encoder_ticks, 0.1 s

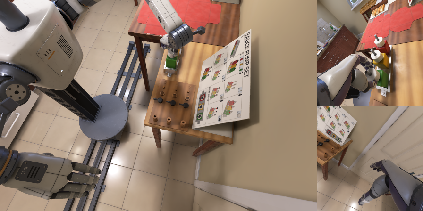R joints 17 111 13 114 105 -74 28, 430 -396 1194, 0 0 -100, 100 0 0, 96, tips 15 -12 123, 21 106 124, 4 106 125, -13 107 122, -28 104 102. L joints 115 16 -130 73 114 -106 168, 571 216 990, 3 3 -100, 58 -82 -1, 36, tips 15 -21 124, 24 -71 125, 6 -72 125, -10 -43 56, -22 -42 51. Torso joints 655. Base. Camera 656 -356 1626, -12 38 -92, 97 23 -3
2238,3314,2195,3345,3245,1202,2368,96,15,-12,123,21,106,124,4,106,125,-13,107,122,-28,104,102,3357,2232,570,2878,3349,844,3959,36,15,-21,124,24,-71,125,6,-72,125,-10,-43,56,-22,-42,51,655,0,0,2048

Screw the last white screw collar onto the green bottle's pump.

2239,3314,2196,3346,3246,1201,2368,96,15,-12,123,21,106,124,4,106,125,-13,107,122,-28,104,102,3388,2258,573,2984,3248,900,3839,21,16,-37,121,22,-61,123,6,-66,123,-10,-43,56,-22,-42,51,655,0,0,2048
